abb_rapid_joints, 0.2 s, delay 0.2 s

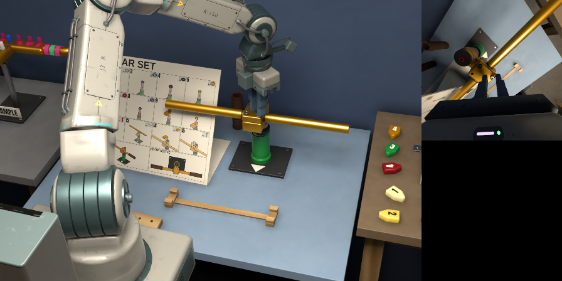R joints -21 50 -56 97 47 60 168, 576 -149 1010, 1 0 -100, -64 -77 -1, 18. Torso joints 606. Base. Camera -553 -461 1860, 73 28 -63, 31 -95 -6
MoveAbsJ [-21.0,49.6,-56.1,97.1,47.4,59.7,168.0], vmax, fine, tool0;
g_MoveTo 17.7;
Set_torso [606.4];
Set_base [0.0,0.0,0.0];

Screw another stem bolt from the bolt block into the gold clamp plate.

MoveAbsJ [-20.2,48.8,-54.7,96.8,45.6,59.4,162.0], vmax, fine, tool0;
g_MoveTo 23.6;
